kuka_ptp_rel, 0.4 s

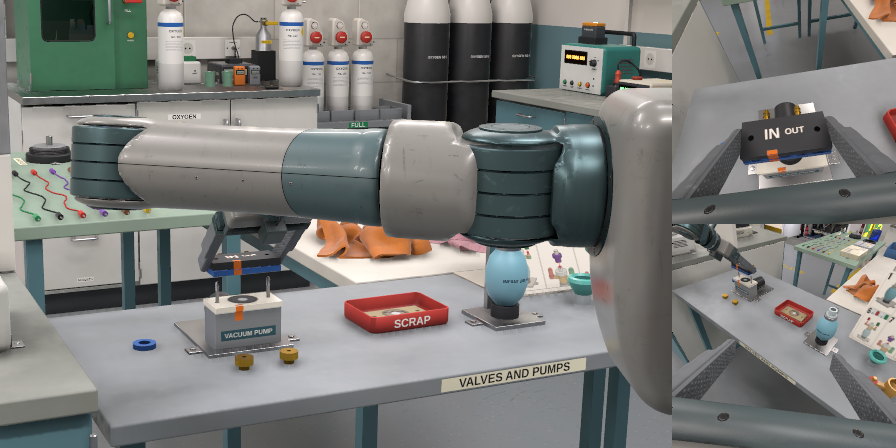R joints 46 28 -19 137 -111 91 15, 535 -61 275, 44 74 -51, 85 -53 -3, 128. L joints 90 77 -99 114 -141 65 77, 660 552 142, 67 32 -67, 42 -91 -1, 109. Torso joints 656. Base. Camera -1016 413 568, 98 0 -22, 0 -100 2

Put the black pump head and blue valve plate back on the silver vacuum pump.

L: PTP_REL {A1 -0.26, A2 -0.07, A3 0.04, A4 -0.02, A5 -0.24, A6 -0.06, A7 0.20}
L: GRIP(99.2)
